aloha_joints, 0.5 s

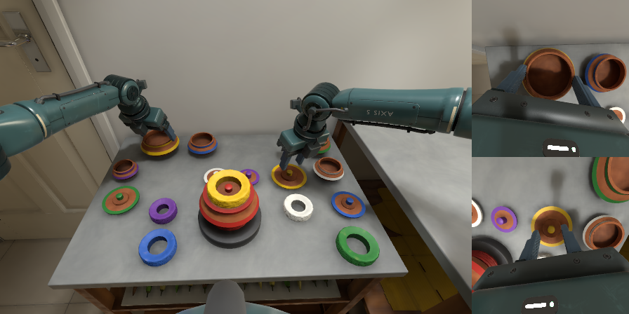R joints 94 35 -108 84 -91 64 -153, 565 -171 62, 19 9 -98, 39 -92 0, 42. L joints 84 24 -97 47 89 -56 9, 705 220 63, 40 -11 -91, -26 -97 0, 91. Torso joints 257. Base. Camera 113 -3 492, 74 -3 -67, -4 -100 0
[1.474, 0.422, -1.684, 0.813, 1.550, -0.969, 0.154, 0.82, 1.633, 0.608, -1.880, 1.461, -1.584, 1.111, -2.668, 0.39, 0.257, 0.000, 0.000, 0.000]

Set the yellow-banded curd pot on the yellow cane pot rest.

[1.606, 0.544, -1.704, 1.152, 1.488, -1.068, 0.387, 0.74, 1.632, 0.608, -1.880, 1.462, -1.585, 1.110, -2.667, 0.39, 0.258, 0.000, 0.000, 0.000]
